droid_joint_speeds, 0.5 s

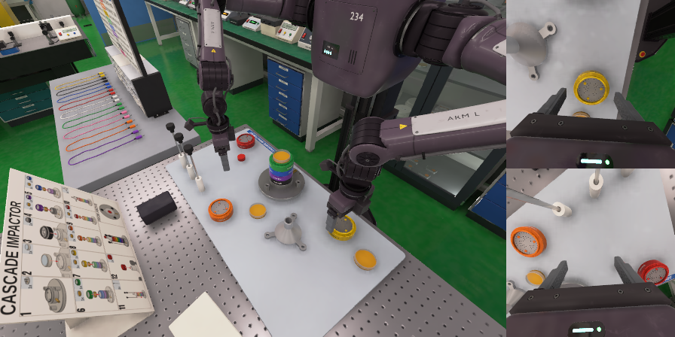R joints 106 24 -126 96 -59 11 5, 490 -125 103, 0 0 -100, -43 -90 0, 89. L joints 98 66 -125 125 -65 -13 54, 341 266 65, 0 0 -100, -100 3 0, 91. Torso joints 763. Base. Camera 728 465 652, -36 -62 -70, -82 56 -7

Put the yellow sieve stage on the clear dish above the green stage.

[0.01, -0.01, -0.01, 0.00, 0.01, 0.01, 0.01, 0.19, -0.18, -0.03, 0.04, -0.08, 0.09, -0.09, -0.06, 0.17, -0.001, 0.000, 0.000, 0.000]
